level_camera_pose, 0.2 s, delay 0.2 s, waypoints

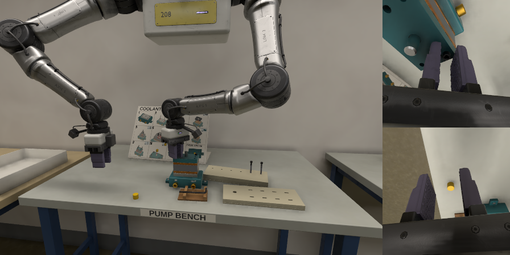R -304 250 641, 0 100 0, 4 0 100, 34. L -60 254 722, 0 100 0, -75 0 -66, 17. Base. Camera 1240, 0 21 98, 100 1 0
R424563410500600500504500600034 L485563431500600500425500434017 B500500500

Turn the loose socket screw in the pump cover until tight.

R424562410500600500506500600034 L483563432500600500438500422013
